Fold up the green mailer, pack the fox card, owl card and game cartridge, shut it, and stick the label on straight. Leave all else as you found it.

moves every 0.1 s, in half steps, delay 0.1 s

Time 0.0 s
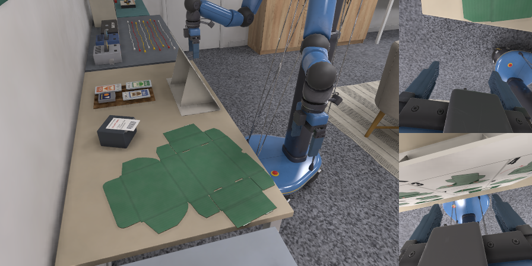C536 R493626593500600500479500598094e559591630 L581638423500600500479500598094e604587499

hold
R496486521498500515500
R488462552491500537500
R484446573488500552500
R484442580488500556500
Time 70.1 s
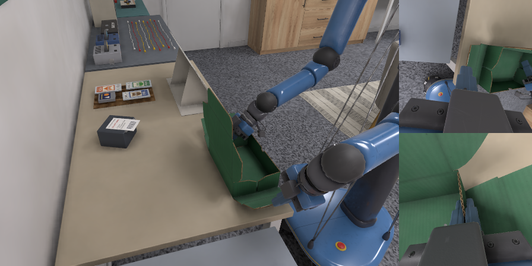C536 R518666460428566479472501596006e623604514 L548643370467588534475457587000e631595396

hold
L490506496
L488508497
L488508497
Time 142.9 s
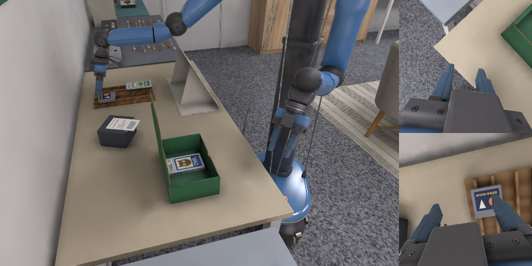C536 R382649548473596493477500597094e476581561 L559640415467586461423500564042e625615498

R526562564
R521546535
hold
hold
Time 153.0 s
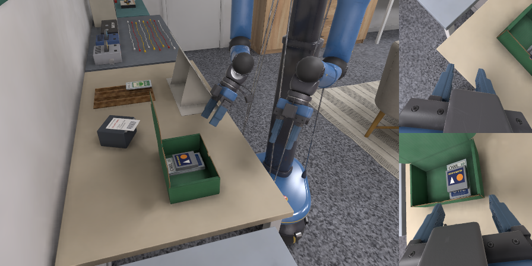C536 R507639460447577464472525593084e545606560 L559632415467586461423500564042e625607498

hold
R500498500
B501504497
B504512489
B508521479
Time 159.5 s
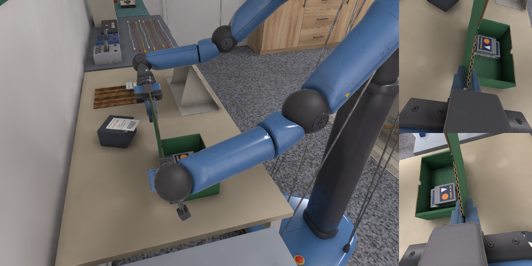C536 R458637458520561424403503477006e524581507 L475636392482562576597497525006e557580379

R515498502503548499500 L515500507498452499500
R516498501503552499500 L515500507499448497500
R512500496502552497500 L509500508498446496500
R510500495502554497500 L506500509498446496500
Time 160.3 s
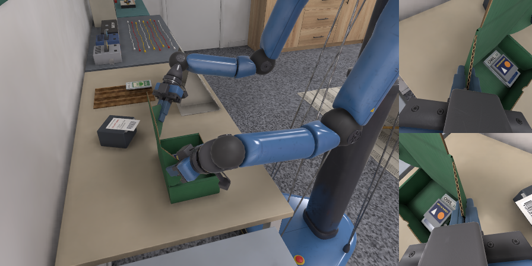C536 R463636458465565432413504549006e563603507 L479636394437565543554496584006e590603397

R511502490502552501500 L505502515497448501500
R511502490502552504500 L503502514496448502500
R513504491500550507500 L505504515496450507500
R513504491499548509500 L507504514496452510500
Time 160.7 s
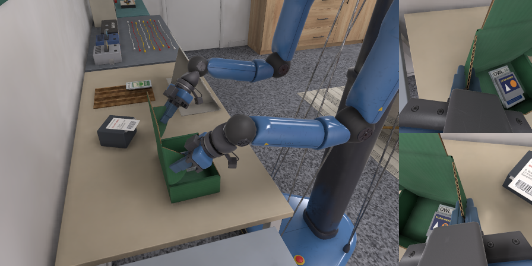C536 R465636456440565453439502580006e576606507 L480636397425565513516498599006e602606404

R514506493496548514500 L509506515496454514500
R514508493493546519500 L509508515497456519500
R515510498489534524500 L514512511496468528500
R519512503490520531500 L518514509493482533500
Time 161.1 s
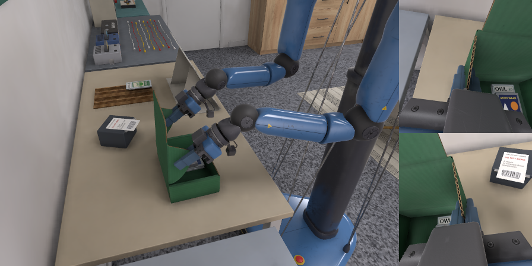C536 R469637454420555477472500596006e584607509 L482636400419556483479501598006e610607406

R520514506490510534500 L519516507493490533500
R517512504492504531500 L517516504495496530500
R514512504493502526500 L515516502494498527500
R512512503494502525500 L513516501494498525500
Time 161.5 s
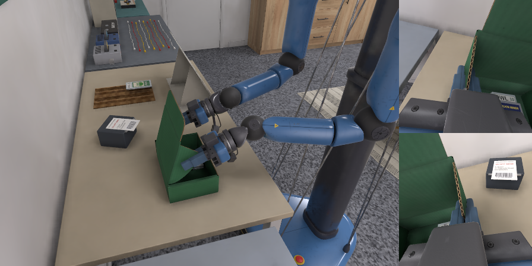C536 R473640455408533481480502598006e590607513 L486639402410533473471499596006e617607406

R511512505495500523500 L512518500495500523500
R510512504495500523500 L512518500495500523500
R510514504495502523500 L512520500495498523500
R509512501495502523500 L509518501496498521500
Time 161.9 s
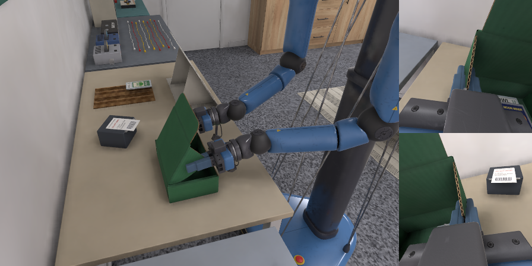C536 R476643455403514479480503598006e592607514 L489641403405514472472498596006e619607405

R504506500497500512500 L504512500498500511500
hold
hold
hold
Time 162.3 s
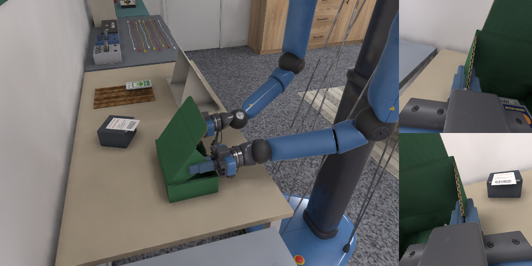C536 R477644456402504479479503598006e590607513 L490643403404503472472498596006e617607406

L500500500500500500500
hold
hold
hold
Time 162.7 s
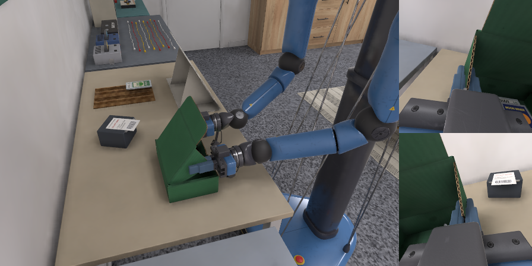C536 R477644456402504479480504598006e590607513 L490643403404503472472498596006e617607406

L500500500500500500518
hold
hold
hold
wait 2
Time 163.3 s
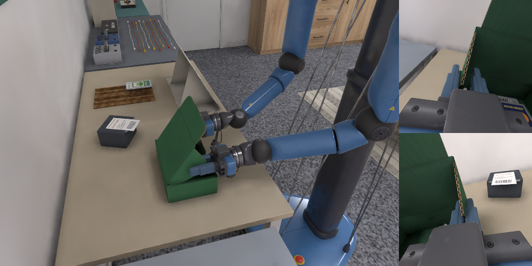C536 R477644456402505479479503598006e591607513 L490643404404503472472498596024e617607406

L503500499
L537500509
L578500523
L601498531502500501500
L602494530500500500525
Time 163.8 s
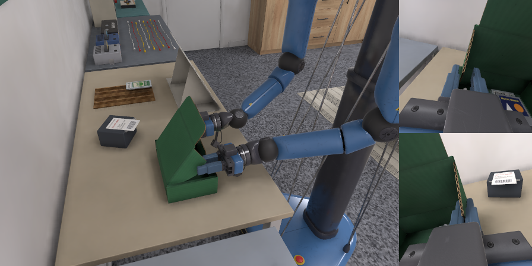C536 R477644456402505479479503598006e591607513 L498643406404504472472498596024e624606404

L570482516492502490500
L531466501482506479500
L508458491477508473500
L506456487478508472500
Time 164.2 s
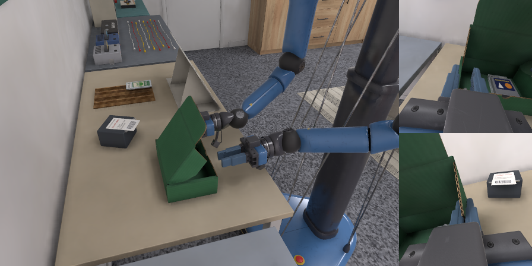C536 R477644456402504479480503598006e590607513 L514639410404510473474506596026e638603396

L508454488478510472500
L508454491475510472500
L508456491475510472500
L505458492478510472500
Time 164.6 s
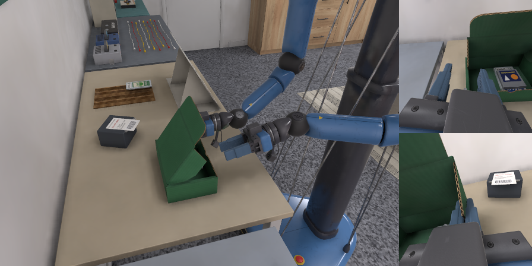C536 R477644456402505479479503598006e590607513 L516630407406526477484527595049e646601396

L505458492478510472500
L498458496474514469500
L486456503469520463500
L477454509466526460500
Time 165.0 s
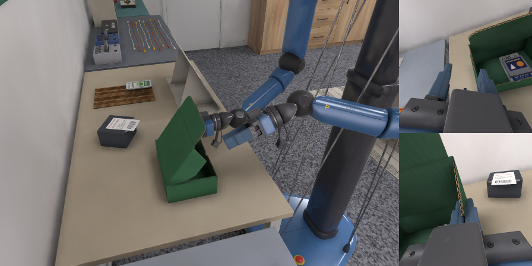C536 R477644456402505479480503598006e590607513 L516620405412542479500545589049e645601398

L467454519466532457500
L450452530460540451500
L436452540456546446500
L429460547459548445500
